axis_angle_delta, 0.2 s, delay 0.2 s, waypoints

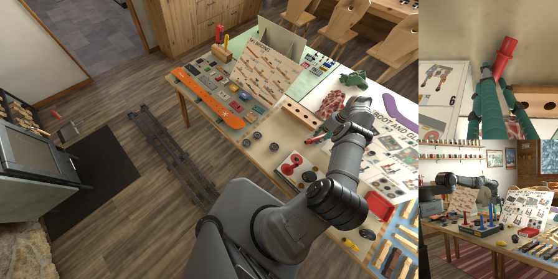R 714 -123 20, -3 -11 -99, -48 87 -8, 48. Base. Camera -10 204 828, 35 25 -90, 58 -81 0

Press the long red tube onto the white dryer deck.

position: 0.1 0.0 0.0; rotation: 0.74 -0.61 0.26 0.2; gripper: 2.0
base: 0.0 0.0 0.0
